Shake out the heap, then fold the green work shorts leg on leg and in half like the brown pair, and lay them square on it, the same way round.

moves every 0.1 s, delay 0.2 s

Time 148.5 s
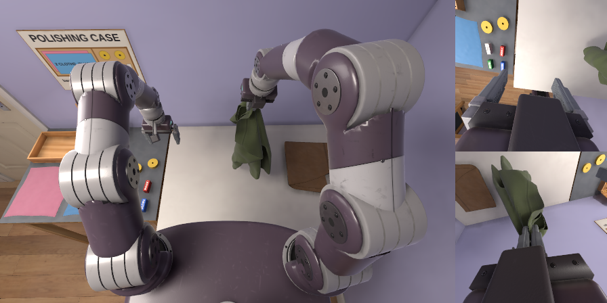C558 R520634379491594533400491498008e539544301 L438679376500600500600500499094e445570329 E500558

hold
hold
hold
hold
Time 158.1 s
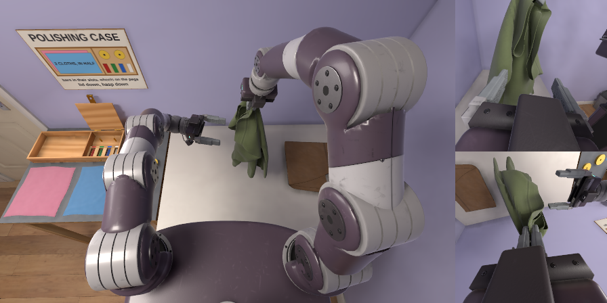C558 R520633379491594533400491498008e539543301 L496669379598500479479500402094e444620342 E500558

hold
hold
hold
hold
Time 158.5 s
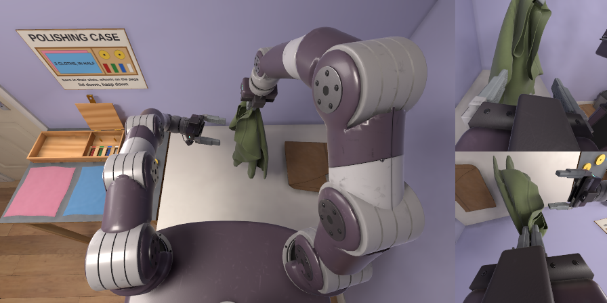C558 R520633379491594533400491498008e539543301 L496669379598500479479500402094e444620342 E500558

hold
L505500497500500500474
L511501495
L518502493
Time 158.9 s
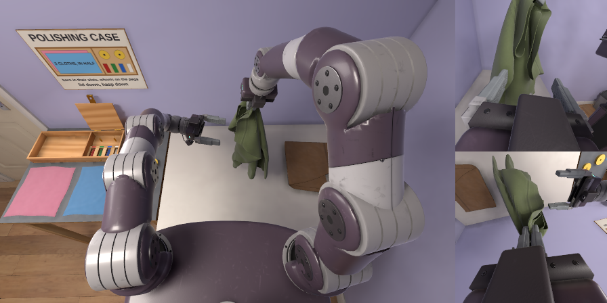C558 R520633379491594533400491498008e539543301 L496669379598500479479500402094e445620342 E500558

L523503491
L524503491
L524501492
L524499493
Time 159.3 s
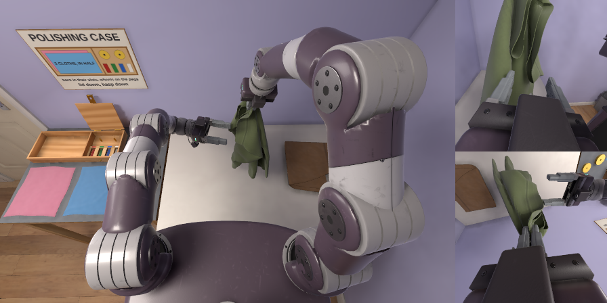C558 R520633379491594533400491498008e539543301 L505670376598500479479499402068e450618343 E500558

L524499493
L520499494
L514499496
L507499497
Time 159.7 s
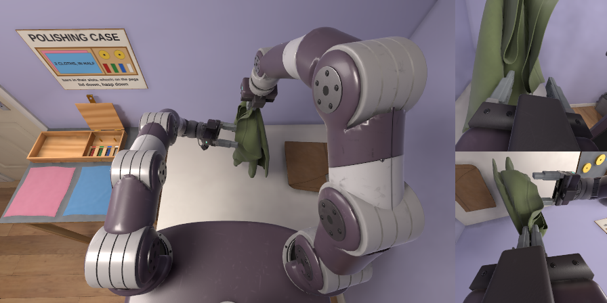C558 R520633379491594533400491498008e539543301 L515670374598500479479499402068e456617342 E500558

hold
hold
hold
hold
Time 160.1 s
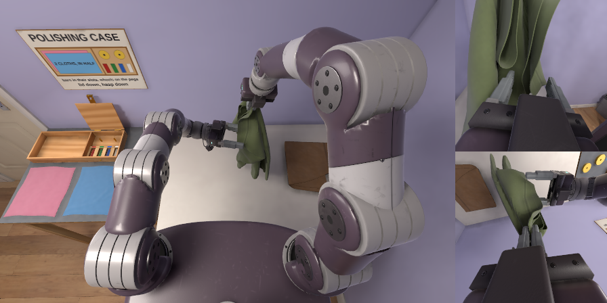C558 R520633379491594533400491498008e539543301 L517670373598500479479500402068e457616342 E500558

hold
hold
hold
hold
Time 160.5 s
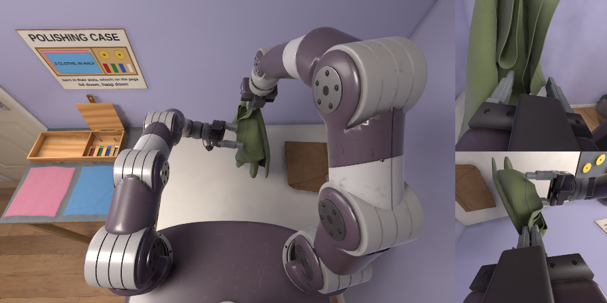C558 R520633379491594533400491498008e539543301 L517670373598500479479500402068e458616342 E500558

L500499499501500500460
L500499499501500500460
L500499498500500500460
L500499498500500500490
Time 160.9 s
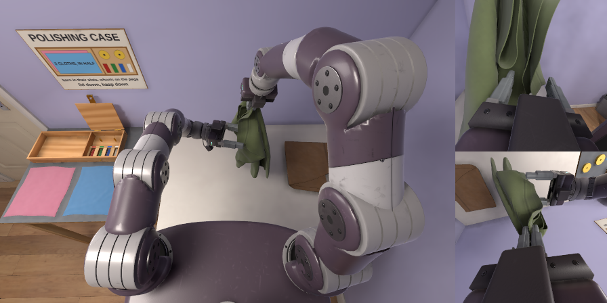C558 R520633379491594533400491498008e539543301 L517670373598500479479500402045e458616342 E500558

L500499499500500500490
L500499499500500500490
L500499498500500500494
L500499498500500500495
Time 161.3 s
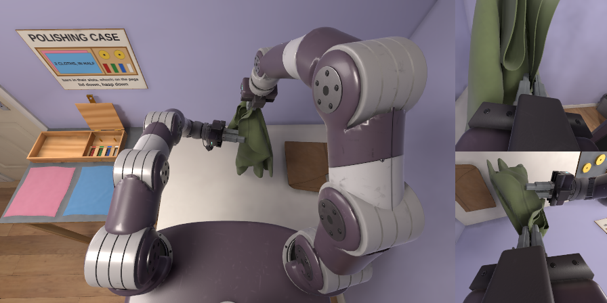C558 R520633379491594533400491498008e539543301 L517671373598500479479500402010e457616342 E500558

hold
hold
hold
hold
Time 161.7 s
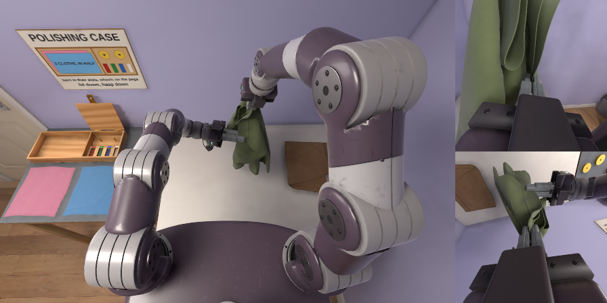C558 R520633379491594533400491498008e539543301 L517671373598500479479500402006e458616342 E500558

hold
hold
hold
hold
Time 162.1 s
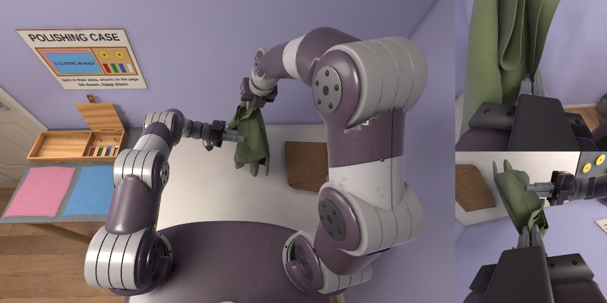C558 R520633379491594533400491498008e539543301 L517671373598500479479500402006e458616342 E500558

hold
hold
hold
hold
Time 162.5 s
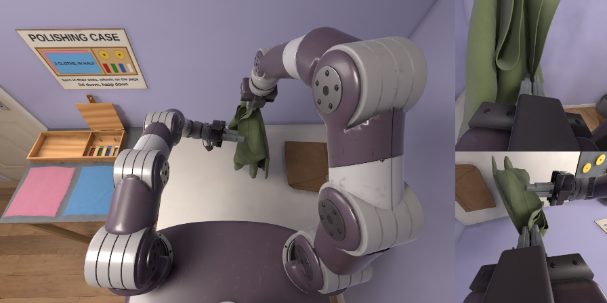C558 R520633379491594533400491498008e539543301 L517671373598500479479500402006e458616342 E500558

hold
hold
hold
hold
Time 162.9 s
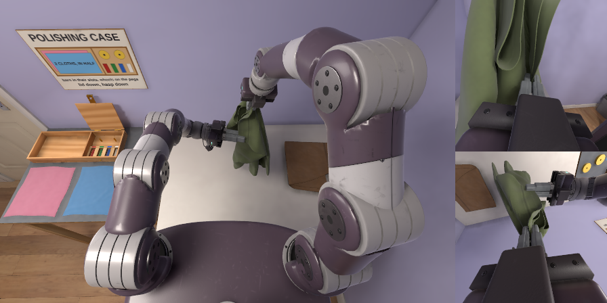C558 R520633379491594533400491498008e539543301 L517671373598500479479500402006e458616342 E500558

hold
hold
hold
hold
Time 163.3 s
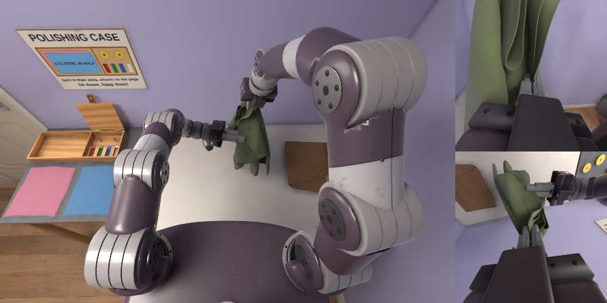C558 R520633379491594533400491498008e539543301 L517671373598500479479500402006e458616342 E500558

hold
hold
hold
hold
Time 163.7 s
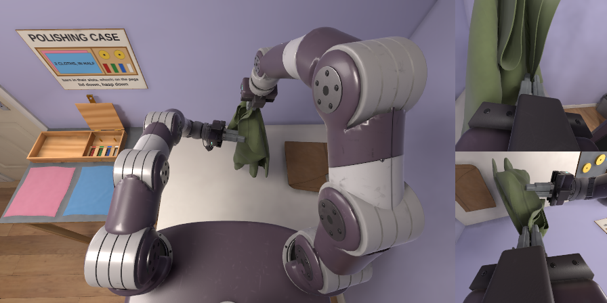C558 R520633379491594533400491498008e539543301 L517671373598500479479500402006e458616342 E500558

hold
hold
hold
hold
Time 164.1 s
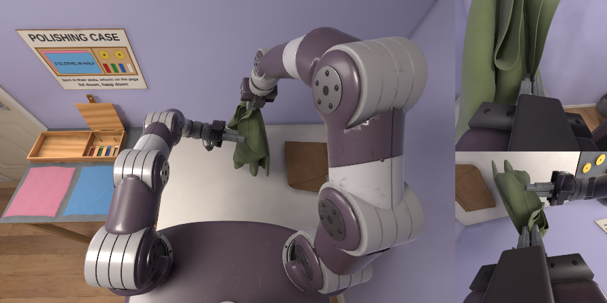C558 R520633379491594533400491498008e539543301 L517671373598500479479500402006e458616342 E500558

hold
hold
hold
hold
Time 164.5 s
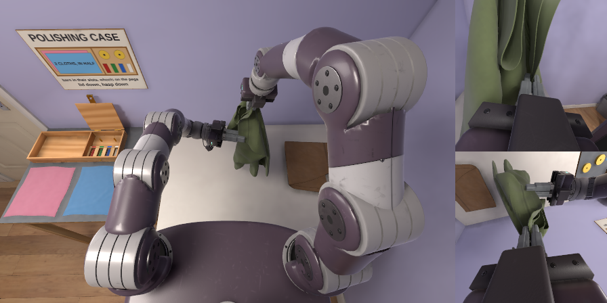C558 R520633379491594533400491498008e539543301 L517671373598500479479500402006e458616342 E500558

hold
hold
hold
hold
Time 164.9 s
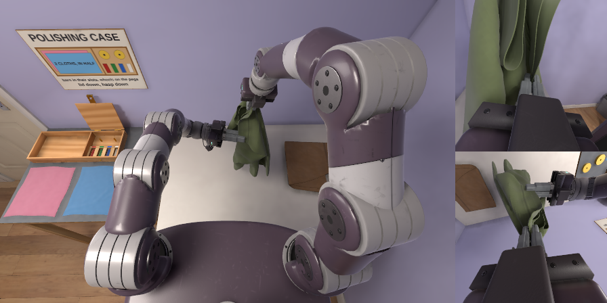C558 R520633379491594533400491498008e539543301 L517671373598500479479500402006e458616342 E500558

L495496499501499503500
L490493499501497507500
L484490500501495511500
L478488500501494514500
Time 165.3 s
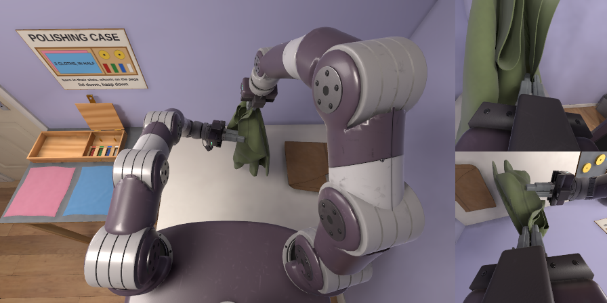C558 R520633379491594533400491498008e539543301 L516670373598503481481500402006e456611342 E500558

L476486500502493515500
L476486499502493516500
L476485500502493516500
L478485500502494516500
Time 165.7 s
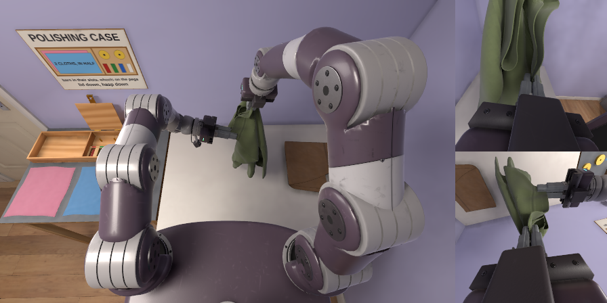C558 R520633379491594533400491498008e539543301 L507665374597523491491499400006e451592339 E500558

L480483499503495516500
L482480498505497516500
L484478499506498516490
L486477499507499516500
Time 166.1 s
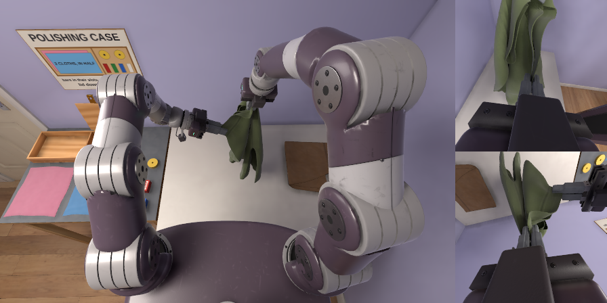C558 R520633379491594533400491498008e539543301 L498658374589545501500503400006e448574332 E500558

L486477499507499516500
L486477499507498516500
L487476499506498516500
L488474499506499516500
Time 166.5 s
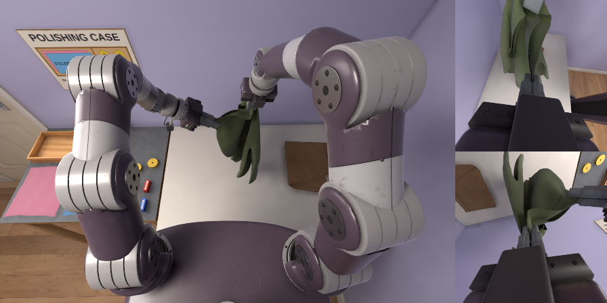C558 R520633379491594533400491498008e539543301 L491649375577564509501513401006e449559321 E500558

L491471498506499514500
L494469498506499512500
L499466498505499510500
L502464498504498508500
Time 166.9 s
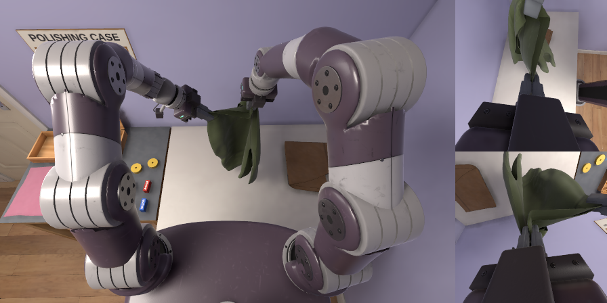C558 R520633379491594533400491498008e539543301 L486638375561577518500523403006e452547309 E500558

L503469497503498506500
L502476497502499504500
L501486498501500502500
hold
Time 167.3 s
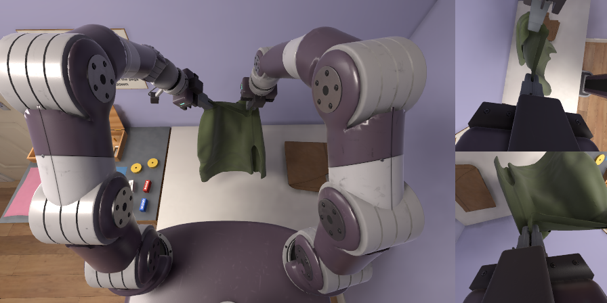C558 R519633380490594533400490498009e539543301 L487625374551582524500529404003e454541300 E500558

hold
hold
hold
R500498498501500500500
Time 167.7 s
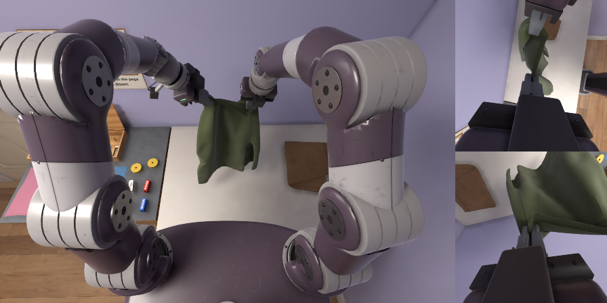C558 R519633380490594533401490498009e539543301 L487623374550583525499529404003e455540299 E500558

hold
hold
hold
R501501499499500499540
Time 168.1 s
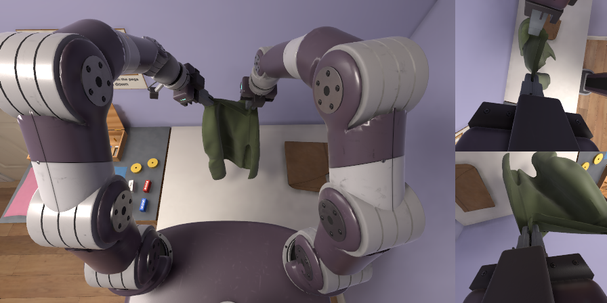C558 R519632380490594534401489498009e539543301 L487623374550583525499529404003e455540299 E500558

R502501499499500499540
R501500499500500500540
R500499498501500500540
R500499498501500500529
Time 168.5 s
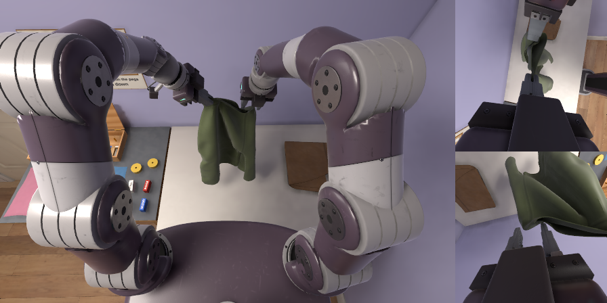C558 R519633380490594533401490498049e539543301 L487623374550583525499529404003e455540299 E500558

R500499498500500500500
hold
hold
hold
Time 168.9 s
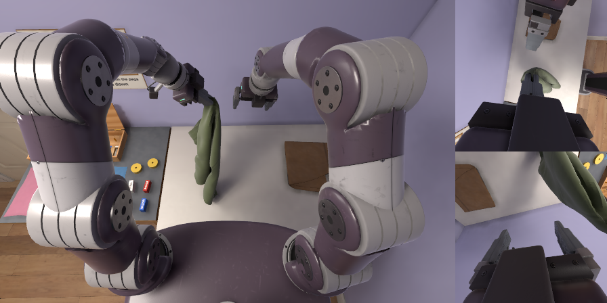C558 R519633380490594533401490498094e539543301 L487623374550583525499529404003e455540299 E500558

R504498497500503500500 L501496499
R507496496500508501500 L501493498
R510493495499512503500 L502490497
R512491495499515504500 L503488497
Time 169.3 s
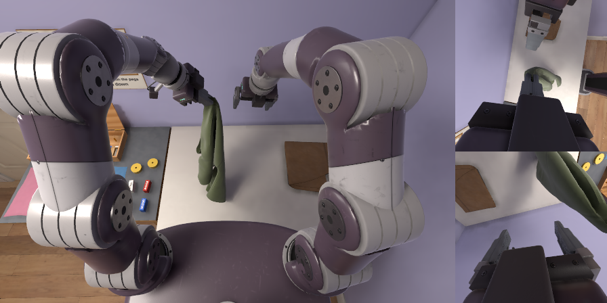C558 R520632379491594533401490502094e539543300 L487622374550583525499529404003e455540299 E500558

R513490494499516504500 L503486497
R513490494499516504500 L503486497
R513490495499517504500 L503487497
R513491495499517504500 L503488497
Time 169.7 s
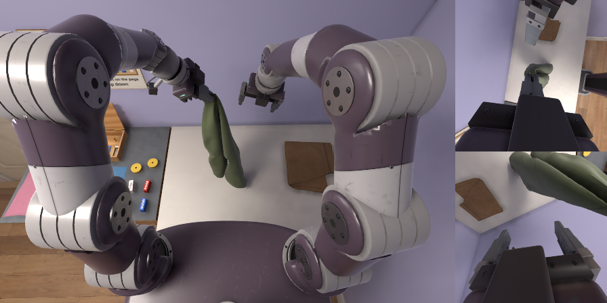C558 R525629378493594534404484524094e541541297 L488617374550583525500529404003e455539296 E500558

R514494494499516504500 L503489497
R516497493499516504500 L502490497
R519501493499517504500 L502490498
R520503494499516505500 L502491498
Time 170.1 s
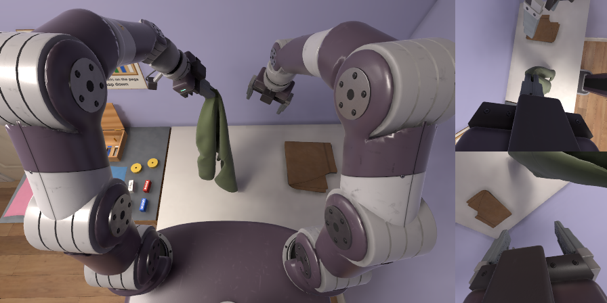C558 R531626376495594534415478547094e543539294 L489613373550583525499529404003e455538295 E500558

R521505494499516505500 L502492498500500499500
R522505494499517504500 L502493498
R522505493499517504500 L501493498
R522505493499516504500 L501493498
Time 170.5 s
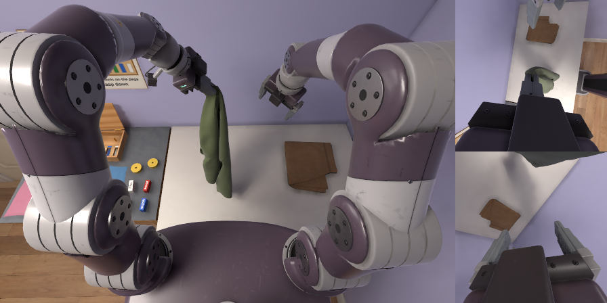C558 R540628374496594534431473567094e546539293 L490610373550583525500529404003e455537294 E500558

R522505493499516504500 L501493497
R522505493499516504500 L501493497
R521506494499516504500 L501492498
R521506494499517504500 L502492498
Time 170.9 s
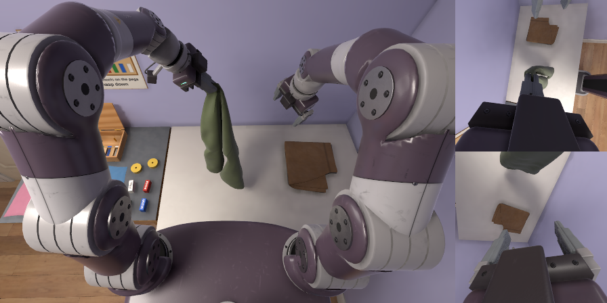C558 R550630371498594533451470582094e549539292 L490607372550583525500529404003e455536293 E500558

R521505494499517504500 L502493498
R521505493500516504500 L501493498
R522506493500516504500 L501493498
R521505493499516504500 L501493497
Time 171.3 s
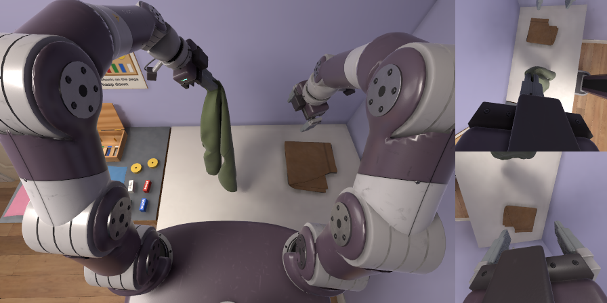C558 R559633369500595532476469592094e552540293 L491605372550583525500529404003e455536292 E500558

R517504494499513503500 L501494497
R512502496500509502500 L500495498
R506501497500505501500
hold
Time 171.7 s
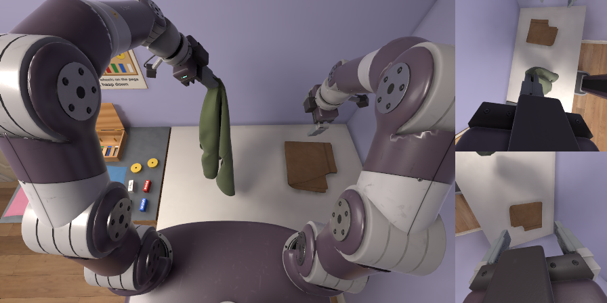C558 R567636367501595531497469595094e554540293 L491603372550583525500529404003e455536291 E500558

hold
hold
hold
hold
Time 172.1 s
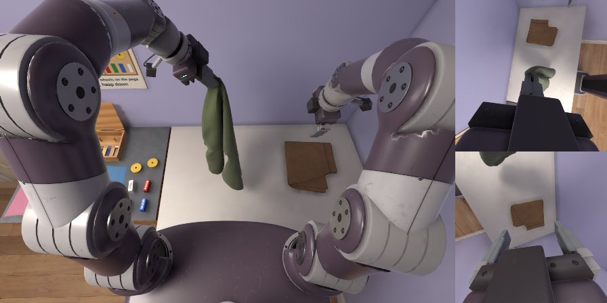C558 R568636367501595531500469595094e554540293 L491602372550583525500529404003e455536291 E500558

R499498499
hold
hold
hold
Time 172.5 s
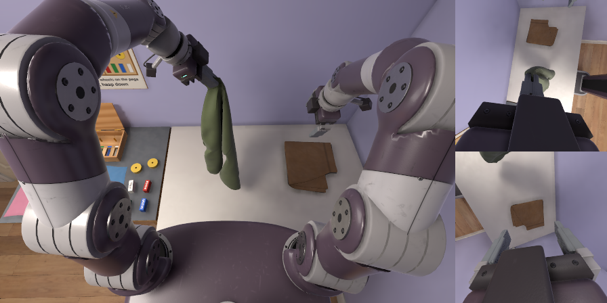C558 R568636367501595531500469595094e554540293 L491602372550583525500529404003e455536291 E500558

hold
hold
hold
hold
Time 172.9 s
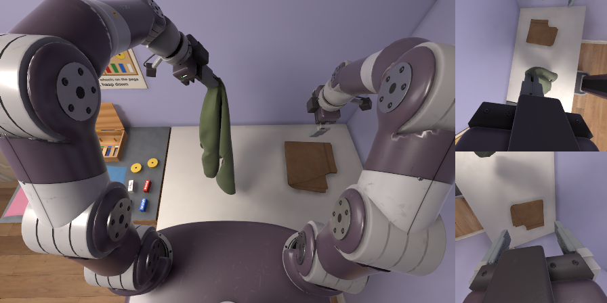C558 R568636367501595531500469595094e554540293 L491602372550583525500529404003e455536291 E500558

hold
hold
hold
hold
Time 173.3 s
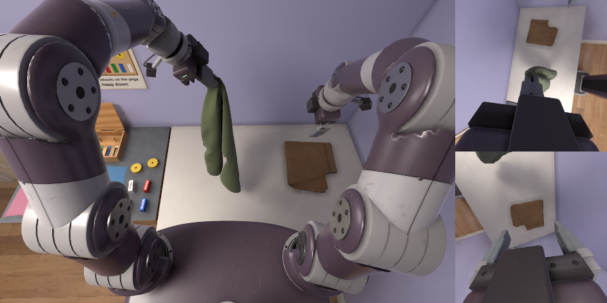C558 R568636367501595531500469595094e554540293 L491602372550583525500529404003e455536291 E500558

hold
hold
hold
hold
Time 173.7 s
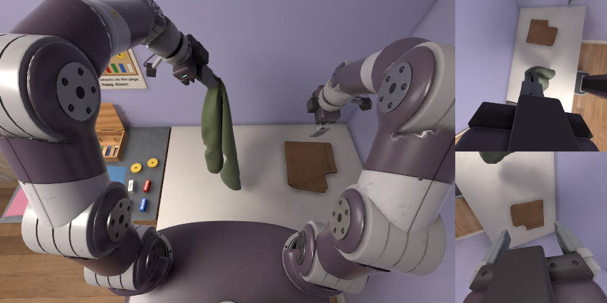C558 R568636367501595531500469595094e554540293 L491602372550583525500529404003e455536291 E500558

hold
hold
hold
hold
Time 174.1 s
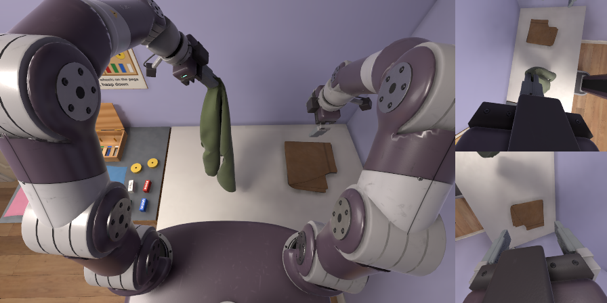C558 R568636367501595531500469595094e554540293 L491602372550583525500529404003e455536291 E500558

hold
hold
hold
hold
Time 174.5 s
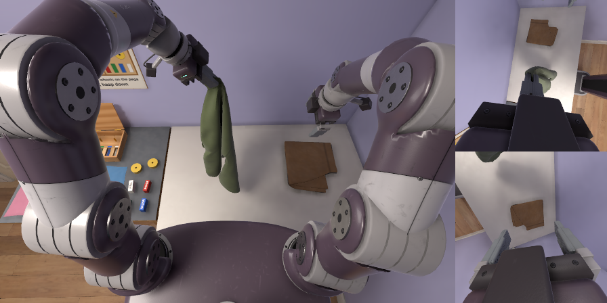C558 R568636367501595531500469595094e554540293 L491602372550583525500529404003e455536291 E500558

hold
hold
hold
hold
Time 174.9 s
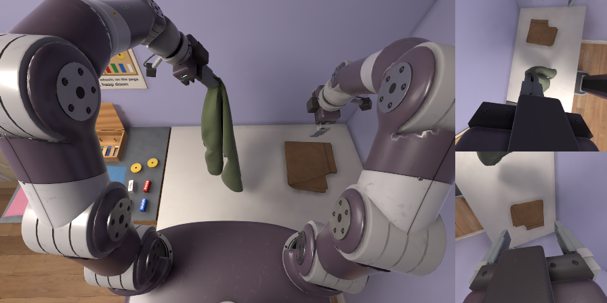C558 R568636367501595531500469595094e554540293 L491602372550583525500529404003e455536291 E500558

hold
hold
hold
hold
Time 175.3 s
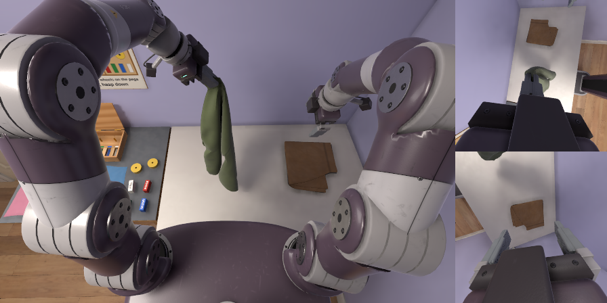C558 R568636367501595531500469595094e554540293 L491602372550583525500529404003e455536291 E500558

hold
hold
hold
hold
